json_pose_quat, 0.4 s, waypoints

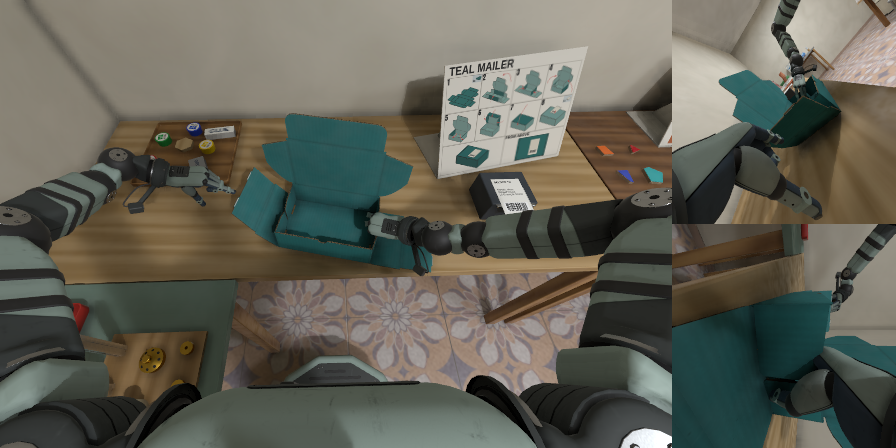R 500 -116 19, 60 2 -80, 17 97 15, 0, tips 10 32 104, 17 41 105, 7 43 105, -11 46 102. L 552 289 91, 5 -38 -92, -11 92 -38, 57, tips 13 8 104, 14 -86 105, 5 -37 75, -9 -32 63. Base. Head -1 58. Camera 122 -1 643, 53 -1 -85, -2 -100 0
{"right": {"position": [0.500, -0.116, 0.019], "rotation": [0.312, 0.104, 0.943, 0.046], "gripper": 0.000, "thumb": [0.010, 0.032, 0.104], "index": [0.017, 0.041, 0.105], "middle": [0.007, 0.043, 0.105], "ring": [-0.011, 0.046, 0.102]}, "left": {"position": [0.552, 0.289, 0.091], "rotation": [0.013, -0.061, 0.979, -0.195], "gripper": 0.057, "thumb": [0.013, 0.008, 0.104], "index": [0.014, -0.086, 0.105], "middle": [0.005, -0.037, 0.075], "ring": [-0.009, -0.032, 0.063]}, "base": [0.000, 0.000, 0.000], "head": [-0.023, 1.012]}

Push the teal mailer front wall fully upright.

{"right": {"position": [0.497, -0.118, 0.010], "rotation": [0.316, 0.101, 0.942, 0.041], "thumb": [0.017, 0.061, 0.089], "index": [0.016, 0.022, 0.095], "middle": [0.004, 0.032, 0.100], "ring": [-0.010, 0.043, 0.101]}, "left": {"position": [0.553, 0.289, 0.091], "gripper": 0.081, "thumb": [0.013, 0.011, 0.103], "index": [0.017, -0.089, 0.104], "middle": [0.003, -0.086, 0.104], "ring": [-0.010, -0.088, 0.103]}, "head": [-0.022, 1.012]}
